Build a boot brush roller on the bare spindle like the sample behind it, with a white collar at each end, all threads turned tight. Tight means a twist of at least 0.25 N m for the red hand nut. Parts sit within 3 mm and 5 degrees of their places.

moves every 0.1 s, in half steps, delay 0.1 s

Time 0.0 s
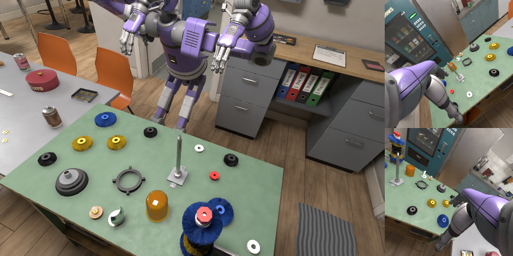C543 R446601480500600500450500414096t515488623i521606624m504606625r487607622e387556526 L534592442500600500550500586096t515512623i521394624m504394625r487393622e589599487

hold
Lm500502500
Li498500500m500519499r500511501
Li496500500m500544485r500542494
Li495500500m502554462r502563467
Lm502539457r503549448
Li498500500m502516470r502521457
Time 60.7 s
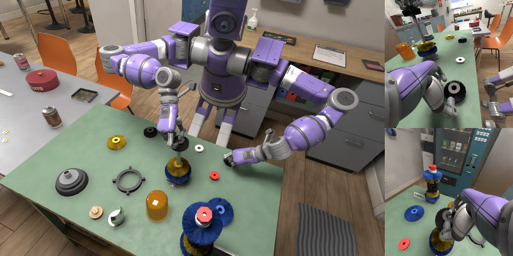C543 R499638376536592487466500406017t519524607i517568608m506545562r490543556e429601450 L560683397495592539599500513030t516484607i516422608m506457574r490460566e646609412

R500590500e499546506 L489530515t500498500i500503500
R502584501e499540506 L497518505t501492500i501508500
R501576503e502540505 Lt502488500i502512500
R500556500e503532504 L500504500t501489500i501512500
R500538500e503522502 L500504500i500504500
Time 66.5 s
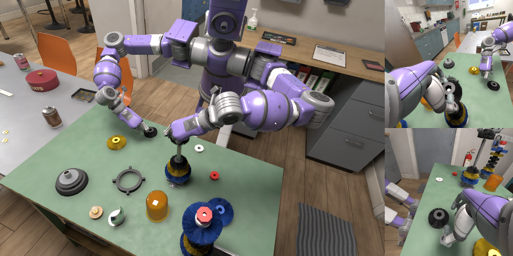C543 R453679434527592529574500432030t516516607i516578607m506544574r490540566e416610503 L498628376488592537595500530017t518476607i517433608m506455563r490457556e600594381

L500512500
L500510500
L500506500
hold
hold
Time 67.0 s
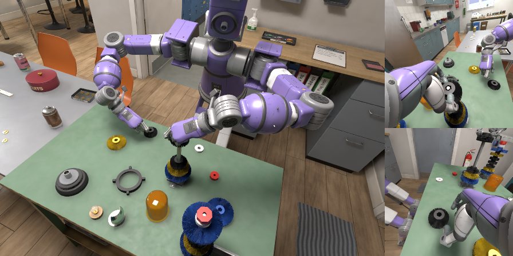C543 R453679434527592529574500432030t516516607i516578607m506544574r490540566e416610503 L498630376488592537595500530017t518476607i517433608m506455563r490457556e600595380

hold
R511508504 L500514500e502496501
R525518509499498502500 L500532500e500504500
R536528513 L500556500t498498499
R540534515 L500576500
R528534511 L501582498
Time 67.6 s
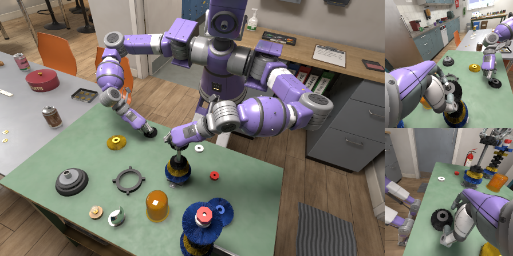C543 R458682436526592529574500433030t516516607i516578607m506544574r490540566e417610503 L498637376488592537595500530017t517476607i517433608m506455563r490457556e600597380

R515528506t500502499i500497500 L500582500
R506518501t501508499i501492500 L500566500
Rt501512500i501488501 L500546500
R500504500t501510500i501488500 L500528500
Rt500503501i500495500 L500516500t501498499i501504498e498500499
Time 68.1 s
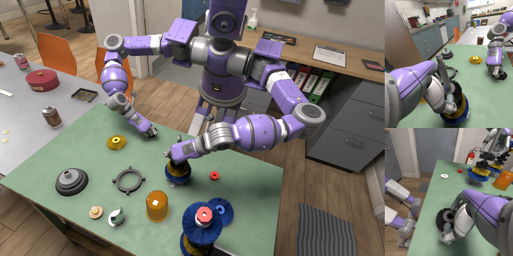C543 R462688437526592529574500433019t517523606i517570608m506544574r490540566e417612502 L498655376488592537595500530017t516476607i517432608m506455563r490457556e600607381

Rt499498499i500498498m500500499r500500499 L500504500t500499500i500502500
Rt499502498i501495497m500500497r500500497 L500500500t500501500i500499500
Rt500506497i501493496 Lt499502500i500499500
Rt500506498m500500497r500500497 Lt499502500i500498500
Rt501509498i502490497m500500497r500500497 Lt499503500i500498500
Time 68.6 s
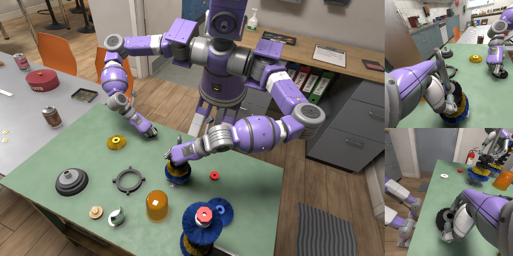C543 R462688437526592529574500433017t517524606i517568607m506544571r490540564e417612502 L498657376488592537595500530019t517477607i517431608m506455563r490457556e600607380

Rm500500497r500500497 Lt499506501i499493500m500500502r500501501
Rm500500497r500500497 Lt498509501i499490499m500501505r500501505
Rm500500497r500501497 Lt498508501i499490499m500501507r500503506
Lt498506501i499496499m500501507r500502507
Rt500508497m500500497r500501498 L503502499t499504500i499501500m500500505r500501505
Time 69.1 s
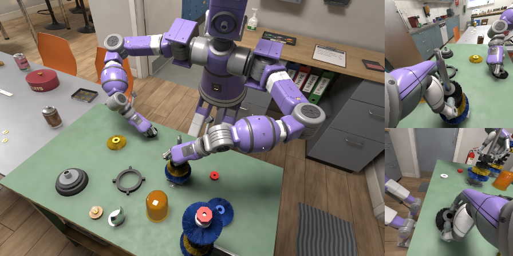C543 R462688437526592529574500433017t517524606i518568608m506544567r490540559e417612502 L498657376488592537595500530031t515485607i516421608m506456568r490459560e600607380

R500490500 L507494492i500502500m500500503
R501476498500502500500 L514486483i500502500r500500502
R507454488500506500500t500505498i501492497m500501498r500501499 L527476472500496500500t500499499m500500501
R515434477500508500500t500503499i500495499 L544474463500494500500t501496499
R524422461500514500500m500501500r500501499e497478489 L563486453500490500500
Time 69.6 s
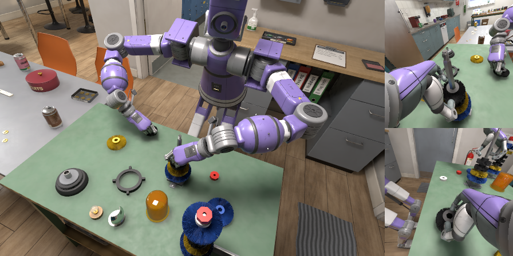C543 R462683436526592528573500432017t517524607i518568608m506544563r490542557e417611503 L501654373488592537595500531034t515488608i516422607m506457574r490460566e602606381

R531420449500518500500 L576504446500486500500
R534416443500522500500i501494497 L583524441500484500500e558508523
R534416443501522498500t500504498i501493497 L582540440500484500500e549514523
R535418442501522498500t500503499i501495498 L577552440500484500500e539518520
R535418442500522500500 L573558440500482500500e533522519
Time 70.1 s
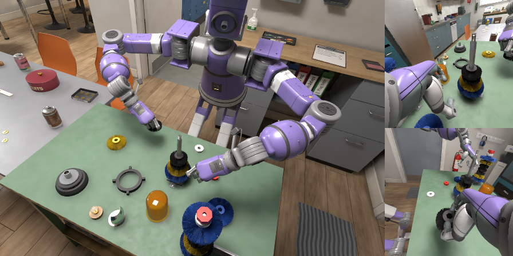C543 R470661423530592524561500421018t517524607i517568608m506545563r490543556e416606498 L521656358483592535590500543030t515484607i516422607m506457574r490460566e616607386

R534416443500522500500 L571558439498482499500e527524517
R534416443500522500500t500503498r500500501 L572558442498484499500e518522512
R534418443500520500500 L564554447500486500500e514520512
R534418443498522499500t500504498i501494498 L559550453500486500500e506518506
R536422440498522499500t500505498i501493497 L544538463498490499500
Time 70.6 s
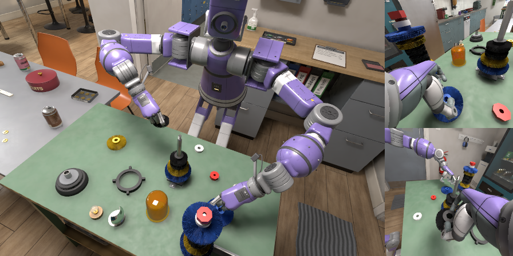C543 R480639407534592518544501410018t517524607i517568608m506545563r490543556e416600485 L540672342478592532583500556030t515484607i516422607m506457574r490460566e622613390

R537426438501522498500t500503499i501495498r500500499 L530526475498492499500
R542438429501524498500 L518514485
R547454423500526500500 L511508492500498500500
R546478425498524499500t500503498i501494498 L505504496
R544496430498522499500t500504498i501493498e531478437
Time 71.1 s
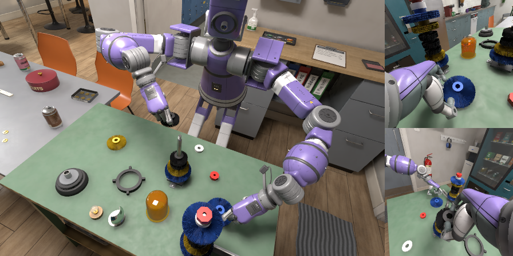C543 R491621389538592510524501403018t517524607i517568608m506545563r490543556e421590467 L548678336476592530579500561030t515484607i516422607m506457574r490460566e623616391

R532508447500516500500t500505498i501492497e526482453
R520512465499510502500t500506498
R511512481t500505498m500500499
R507504488498504499500t500503498i501495498r500501500
hold
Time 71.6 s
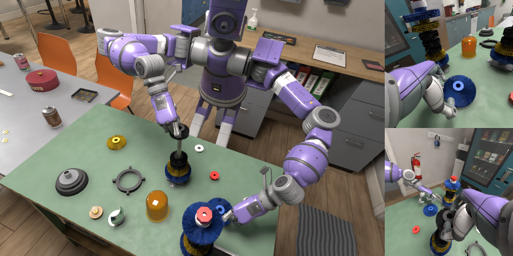C543 R498622376538592505511501401018t517524607i517568608m506545563r490543556e427586455 L548678336476592530579500561030t515484607i516422607m506457574r490460566e623616391

R501502498m500500501r500500501
hold
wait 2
R499502502
R499504502497500501500
R499508502
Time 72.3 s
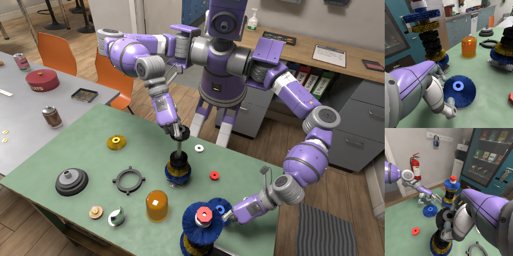C543 R499623376539592504510500401018t517524606i517568608m506545564r490543557e428587454 L548678336476592530579500561030t515484607i516422607m506457574r490460566e623616391

R499510502
R500512500
R500512500
R500512500
R500510500
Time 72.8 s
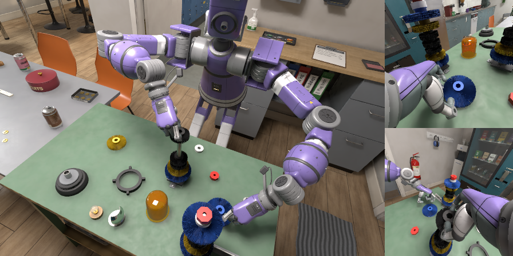C543 R499625376539592503510499401018t517524606i517568608m506545564r490543557e427588455 L548678336476592530579500561030t515484607i516422607m506457574r490460566e623616391

R500510500
R500510500
R500510500
R500512500
R500512500
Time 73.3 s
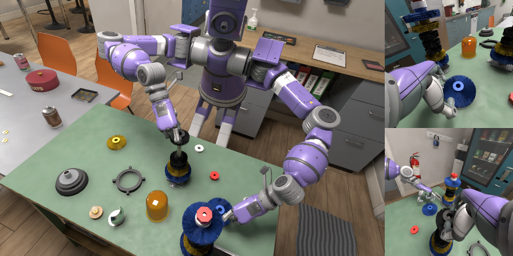C543 R499628376539592503510499401018t517524606i517568608m506545564r490543557e427590455 L548678336476592530579500561030t515484607i516422607m506457574r490460566e623616391

R498510499
R498506499
hold
R500500500
hold
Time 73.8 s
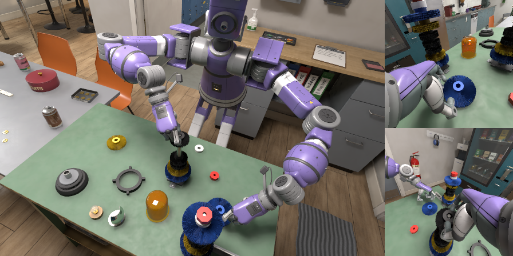C543 R499630376539592503510499401018t517524606i517568608m506545564r490543557e427591455 L548678336476592530579500561030t515484607i516422607m506457574r490460566e623616391

hold
R500510500
R500522500
R500542500
R500558500e499522497
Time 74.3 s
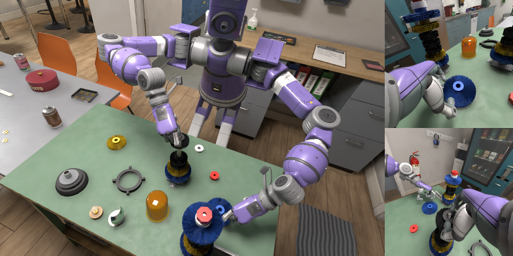C543 R499633376539592503510499401018t517524606i517568608m506545564r490543557e427592455 L548678336476592530579500561030t515484607i516422607m506457574r490460566e623616391

R500564500e499524497
R500562500e498524499
R500550500e498526499
R500534500e502518497
R500522500
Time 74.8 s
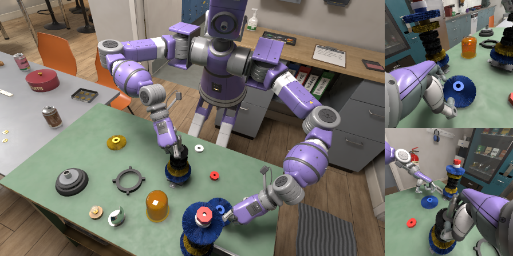C543 R499649376539592503510499401018t518524606i517568608m506545564r490543557e426598454 L548678336476592530579500561030t515484607i516422607m506457574r490460566e623616391

R498510499500500500500t499502499i501495498 L500500500
Rt499501500i500498500
R500498500t500499500i500501500
hold
Rt500498500i500502500
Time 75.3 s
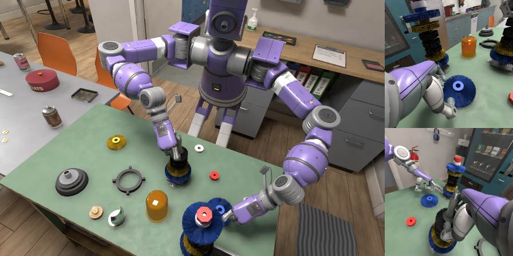C543 R499650376539592504510500401019t517523607i517570608m506545564r490543557e426600454 L548678336476592530579500561030t515484607i516422607m506457574r490460566e623616391

Rt500497500i500502500
Rt499495500i499506499m500500501r500500501
Rt498494500i499507499m500499505r500498505
Rt499496500m500500506r500499505
Rm500500506r500499505
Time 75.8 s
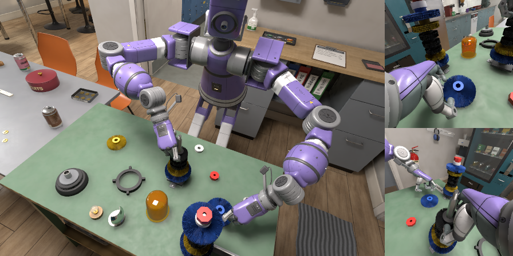C543 R499650376539592504510500401028t516517607i516577608m506545567r490541560e426600454 L548678336476592530579500561030t515484607i516422607m506457574r490460566e623616391

R493494501m500499505r500499505
R482484504m500499504
R466476511
R456474521
R442484534m500500501
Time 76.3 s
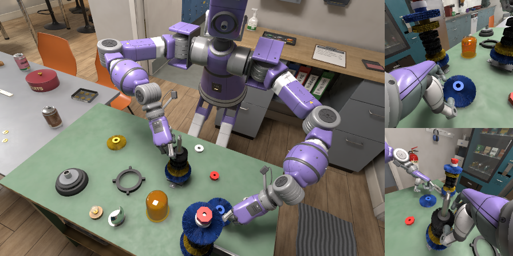C543 R494647377539592503510499401030t516516607i516578607m506544574r490540566e425599457 L548678336476592530579500561030t515484607i516422607m506457574r490460566e623616391

R429498545
R420514549500498500500e471506580
R414526551e476510583
R415536549503498499500e482520582
R415540546e488520576
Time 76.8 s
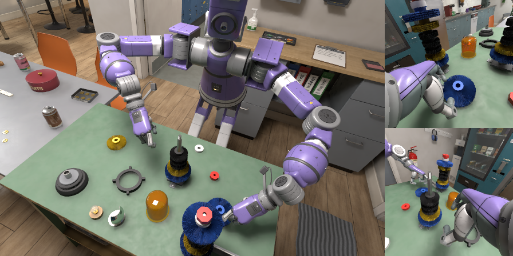C543 R474649390539592503511499401030t516516607i516578607m506544574r490540566e417600476 L548678336476592530579500561030t515484607i516422607m506457574r490460566e623617391

R414548548e492516567
R417546545500498500500e495512566
R416542544
R416544544
R415546546502498501500
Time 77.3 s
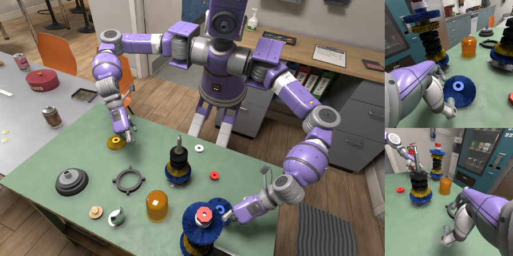C543 R451661402539592504512500401030t516516607i516578607m506544574r490540566e415604494 L548678336476592530579500561030t515484607i516422607m506457574r490460566e623616391

R414544548
R415542546
R415544546
R421542543
R431536537
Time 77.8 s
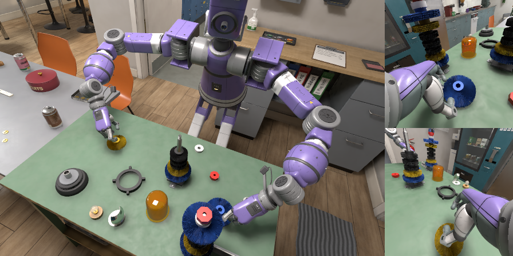C543 R428673414539592505513500401030t516516607i516578607m506544574r490540566e416607504 L548678336476592530579500561030t515484607i516422607m506457574r490460566e623616391

R448528528499498502500
R464520519
R477512512
R487506507
R495504504
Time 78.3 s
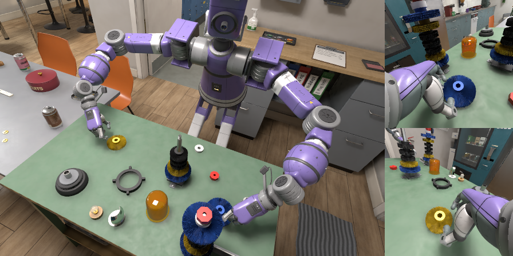C543 R417678420539592505513500401030t516516607i516578607m506544574r490540566e417608506 L548678336476592530579500561030t515484607i516422607m506457574r490460566e623616391

hold
R500500500
hold
R501500498
R509506496
R520514493
R532524488501500498500
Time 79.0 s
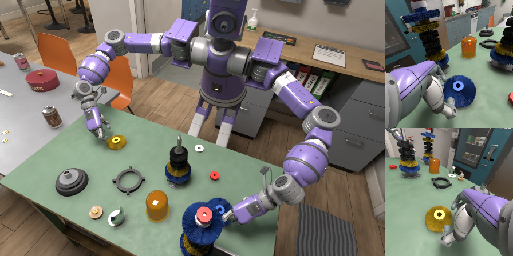C543 R417679420538592505513500401030t516516607i516578607m506544574r490540566e417609506 L548678336476592530579500561030t515484607i516422607m506457574r490460566e623616391

R541532484e498504483
R535534487
R518530492t500502500i500498500
R508522498t501507499i501493500
R501510498t501512499i501488500
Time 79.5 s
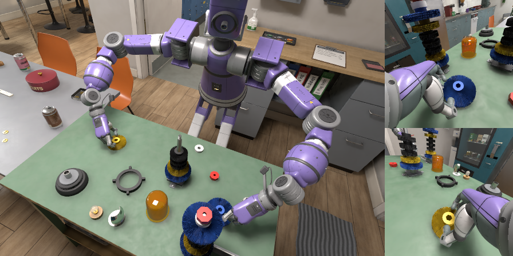C543 R425687417539592505514500401029t516517607i516577607m506544574r490540566e416610502 L548678336476592530579500561030t515484607i516422607m506457574r490460566e623616391

Rt501511500i501488500
R500502500
Rt499497499i500498498m500500499
Rt499501498i501495497m500500497r500500498
Rt500505497i502492495r500500497
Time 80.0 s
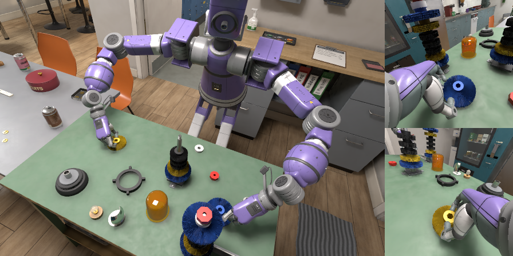C543 R425688417539592505513500401017t517524607i517569608m506544574r490540566e416611502 L548678336476592530579500561030t515484607i516422607m506457574r490460566e623616391

Ri501493497m500500497r500500497
Rt501509498i502490497m500500497r500500497
R500490500m500500497r500500497
R501476498m500500497r500500497
R511456492i501490496m500500497r500501497
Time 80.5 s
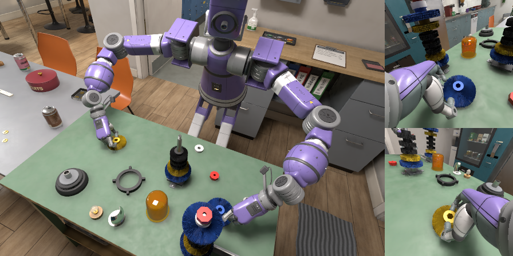C543 R425688417539592505513500401017t517524607i518568608m506544569r490540561e416611502 L548678336476592530579500561030t515484607i516422607m506457574r490460566e623616391

R526438487
R542430478t501509497m500500497r500501498
R554426469
R562424463m500501497r500501498
R563426464
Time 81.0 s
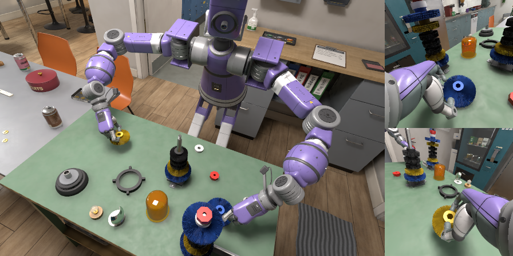C543 R434672413539592505513500401017t517524607i517568608m506544565r490542557e416607504 L548678336476592530579500561030t515484607i516422607m506457574r490460566e623616391

R566424464500502500500
R564424463e496480470
R563424464e496474466
R563424464e498478458
R563424464
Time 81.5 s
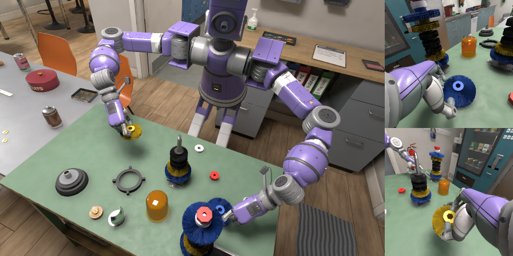C543 R451652403539592505512500401017t517524607i517568608m506545563r490542556e416602498 L548679336476592530579500561030t515484607i516422607m506457574r490460566e623616391

R563426464501502498500
R564424463
R566424464
R567430462e512462438 Le500502500
R573438460500502500500
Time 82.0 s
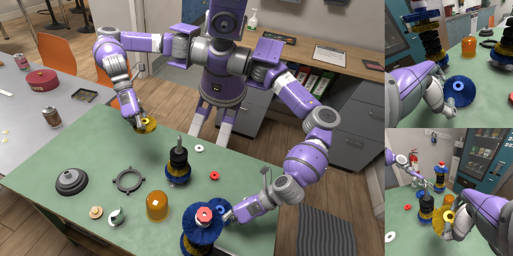C543 R468631393539592505512500401017t517524607i517568608m506545563r490542556e416596483 L548678336476592530579500561030t515484607i516422607m506457574r490460566e623616391

R580452455
R585468451
R578486454
R575500460e532480435
R556508469
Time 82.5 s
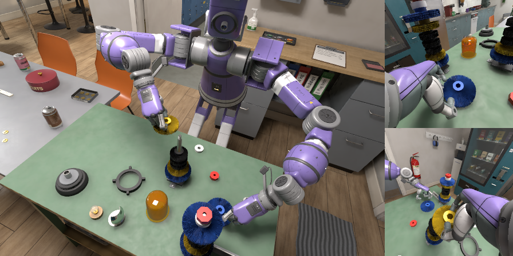C543 R489620381539592505511501401017t517524607i517568608m506545563r490542556e423587463 L548678336476592530579500561030t515484607i516422607m506457574r490460566e623616391

R540510479497502501500
R523508488
R513506493
R505504496
hold
